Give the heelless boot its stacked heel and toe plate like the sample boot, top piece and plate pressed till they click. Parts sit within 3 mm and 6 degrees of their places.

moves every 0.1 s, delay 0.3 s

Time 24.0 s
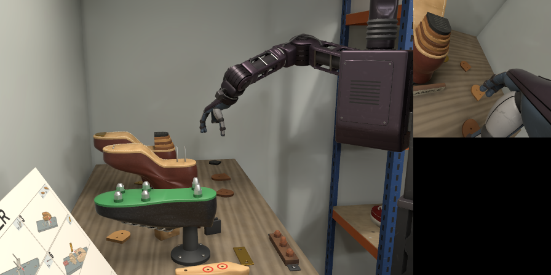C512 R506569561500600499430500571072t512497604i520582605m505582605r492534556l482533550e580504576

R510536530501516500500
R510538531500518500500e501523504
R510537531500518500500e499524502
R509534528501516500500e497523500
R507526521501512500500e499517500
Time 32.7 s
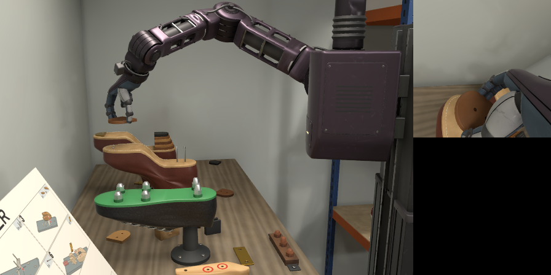C512 R444546497500600500423500564054t513506605i520572605m506573605r491535547l482535543e514485525

hold
hold
hold
hold
hold
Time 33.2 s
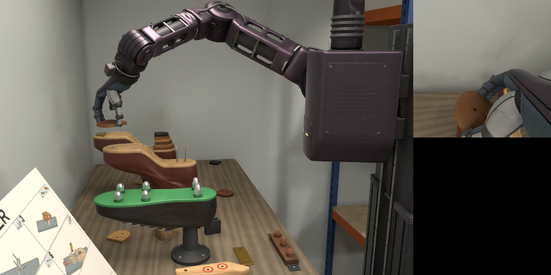C512 R441546489500600500420500560054t513506605i520572605m506573605r491535547l482535543e509485519

hold
R503499500500497500500
R505500500500494500500
R508500501500490500500
R511500503500486500500
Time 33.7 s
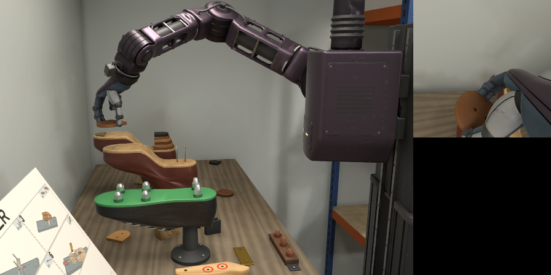C512 R441546489500600500420500560054t513506605i520572605m506573605r491535547l482535543e509485519

R512500504500482500500
R513500504500481500500
R513500504500481500500
R513500503500481500500e514501522
R513500503500481500500e514501521
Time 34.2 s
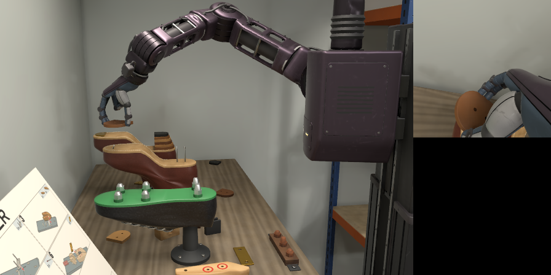C512 R445546491500600500408500539054t513506605i520572605m506573605r491535547l482535543e513485527

R513501503500481500500e514503521
R513501504500481500500
R513501505500481500500
R513500504500481500500
R513501504500481500500
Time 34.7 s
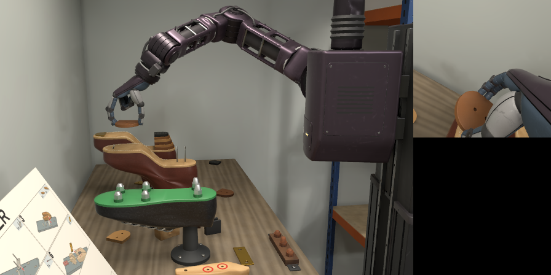C512 R452547493500600500400500505054t513506605i520572605m506573605r491535547l482535543e520486539

R513501503500481500500
R513501504500481499500
R513500504500481499500
R513500504500481500500e511508513
R513500503500481500500
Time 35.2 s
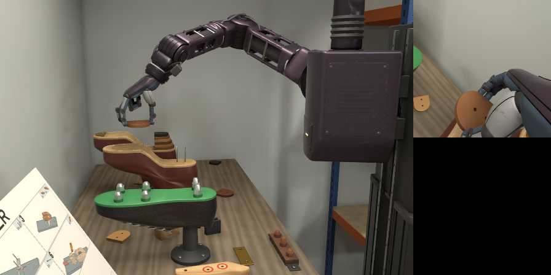C512 R458548496499600500404499471054t513506605i520572605m506573605r491535547l482535543e527491549

R513501504500481500500
R512501504500480500500
R512501504500480500500
R513501503500481500500
R513500503501481500500
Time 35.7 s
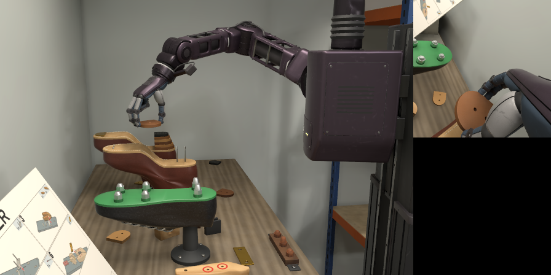C512 R465548498500600500419500441054t513506605i520572605m506573605r491535547l482535543e532496556

R513500504501480500500
R513501504500480500500
R512501504500481500500e503507504
R512501504500481500500e503505503
R513501503500481500500
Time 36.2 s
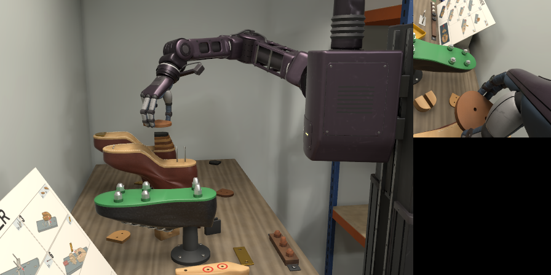C512 R471549501499600500445500416054t513506605i520572605m506573605r491535547l482535543e535502560

R513501503500481500500
R513500504500481500500
R513500504501481499500
R512500504501481499500
R512501503500481500500
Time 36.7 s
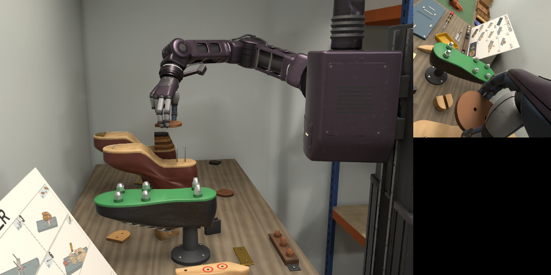C512 R477549503499600500473499404054t513506605i520572605m506573605r491535547l482535543e536506562

R512501504500482500500
R511501503500483500500e500500500
R508500502500487500500
R506500501500492500500
R503500500501496500500
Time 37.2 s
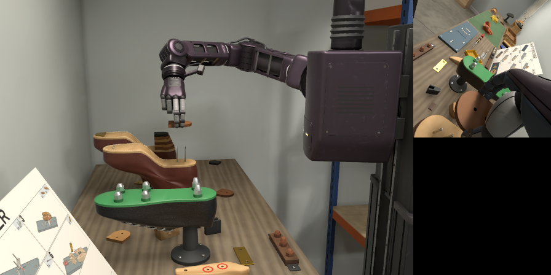C512 R483550506500600500510500400054t513506605i520572605m506573605r491535547l482535543e535509562

hold
hold
R501505501500502499500
R500512505500504499500
R500520508500506500500
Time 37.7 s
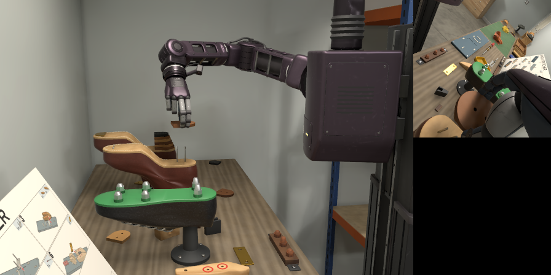C512 R485550507499600500521500402054t513506605i520572605m506573605r491535547l482535543e535509562

R499524509500506500500
R500524507500505500500
R500521504
R500514500
R501508499
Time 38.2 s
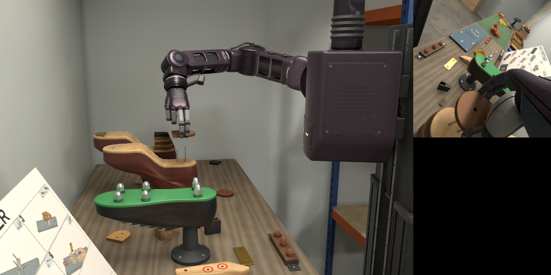C512 R485557510500600500514500401054t513506605i520572605m506573605r491535547l482535543e537512563

R501503498
hold
hold
R500499499
hold
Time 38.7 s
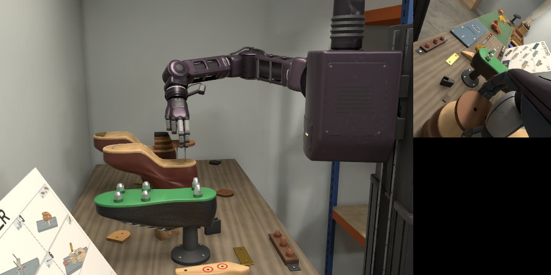C512 R485564511500600500511500401054t513506605i520572605m506573605r491535547l482535543e537515564

hold
R500500499
R500501499
R500503499
R501503499
R501503499e500499500
R501503499e501496500
Re500499500
hold
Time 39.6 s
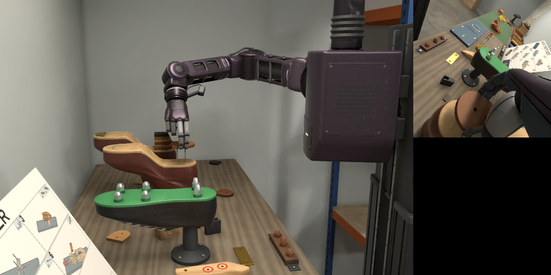C512 R485565511500600500511500401054t513506605i520572605m506573605r491535547l482535543e537516564

hold
hold
R500503499
R500507499
R501513499
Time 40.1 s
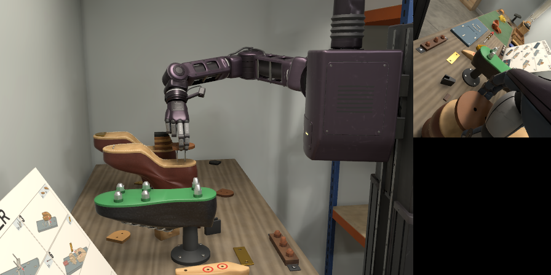C512 R485566511500600500511500401054t513506605i520572605m506573605r491535547l482535543e537515564

R501516499
R501517499
R500515499
R500511499
R500506499t500518498i500490499m499492499r500501500
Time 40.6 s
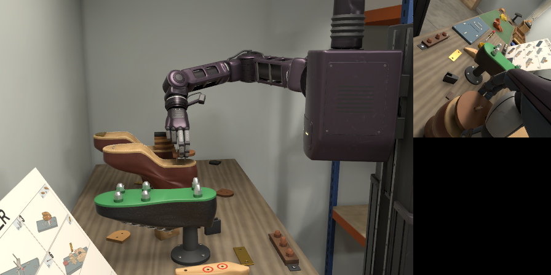C512 R485572511500600500511500401054t513506605i520572605m506573605r491535547l482535543e537517564

Rt500506500i500497500m500497500r500501500
Rt500499500i500501500m500501500r500499500
Rt500497500i499503500m500503500r500499500
Rt500496500i500505500m500505500
Rt500495500i500505500m500505500r500499502l500500501
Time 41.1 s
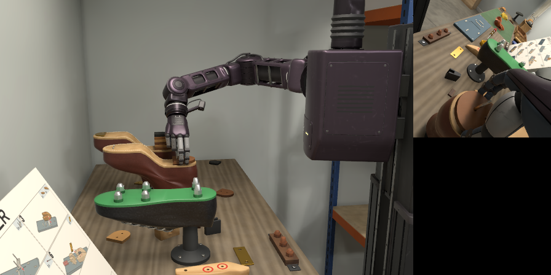C512 R485576511500600500511500401055t513505605i520573605m505574605r491536547l482535543e536519564

Rt500497500i500503500m500502500r500499505l500498505
hold
Rr500499505l500499502
Rr500500507l501500501
Rr500500507l501500501
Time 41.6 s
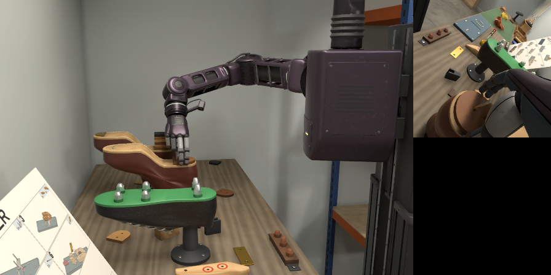C512 R484576511500600500511500401066t513500605i520579605m506579605r491534548l482534545e536519564

Rr500501506
R502500499r500501504l500500501
Rl500500502
R502498499r501501502
R502496498
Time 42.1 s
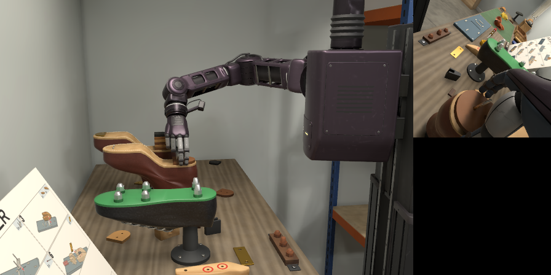C512 R484576512500600500511500401066t513500605i520579605m506579605r491534558l482533549e536520564

R502488498
R502477498r500499499e503489501
R502466499501501500500t500499500i500501500m500501500r500500498e504484501
R501460502500503500500r499499497e507484502
R500464507500506500500
R500476513500511500500r500500498
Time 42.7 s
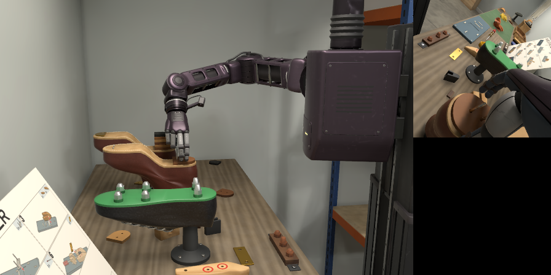C512 R485572511500600500511500401066t513500605i520579605m506579605r492534559l482533550e537518564

R500489517500515500500r500500499
R500496520500518500500
R500499522500519500500
R500500522501519500500
R500500522501520500500
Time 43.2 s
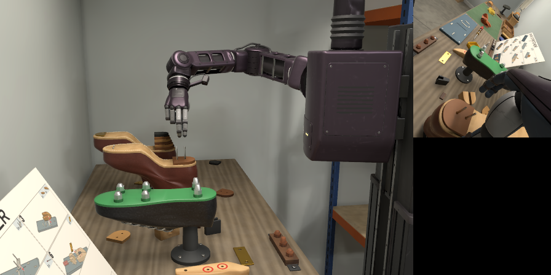C512 R485558516500600500499500400068t513499605i520580605m506579605r492534556l482533550e543513566

R500500522500520500500
R500500522500520500500
R500500522500519500500
R500500522501519501500
R500500522501519501500
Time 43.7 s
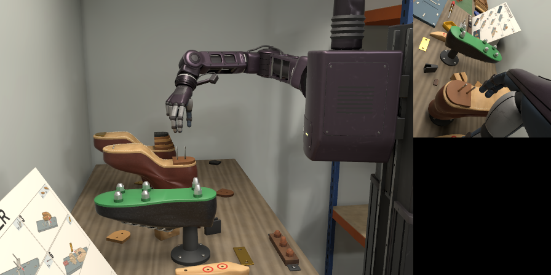C512 R484557529500600500462500408068t513499605i520580605m506579605r492534556l482533550e553515571

R500500522500520500500
R500500522500520500500
R499500522500520500500
R500500522501519500500
R500500522501519500500
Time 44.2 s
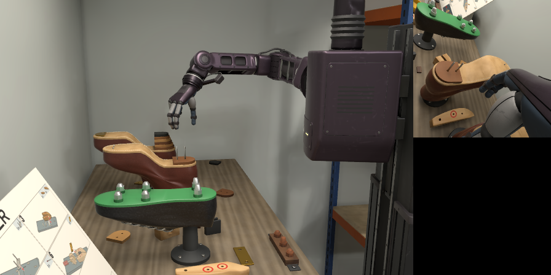C512 R484558541500600500432500426068t513499605i520580605m506579605r492534556l482533550e563517573

R500500522501519500500
R500500522500519500500
R500500522500519500500
R499500522501520500500
R499500522501520500500
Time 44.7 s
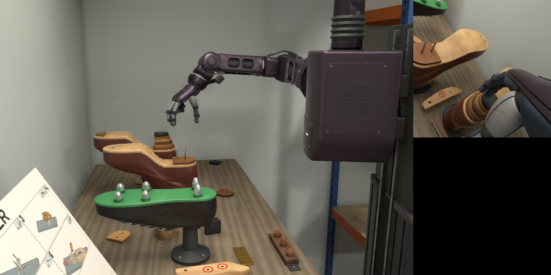C512 R484558553500600500411500455068t513499605i520580605m506579605r492534556l482533550e569519573

R500500521500519500500
R500500522500519500500
R500500522501519500500
R500500522501520500500
R500500522501520500500
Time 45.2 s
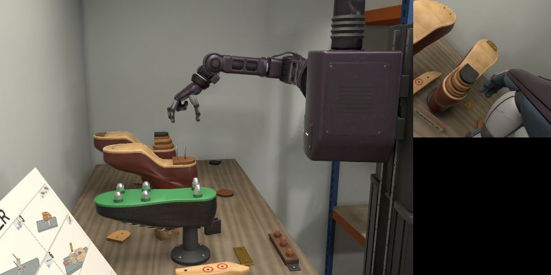C512 R484558565500600500401500489068t513499605i520580605m506579605r492534556l482533550e573520574

R499500522500520500500
R499500522500519500500
R499500522501519500500
R500500522501519500500
R500500521501520500500
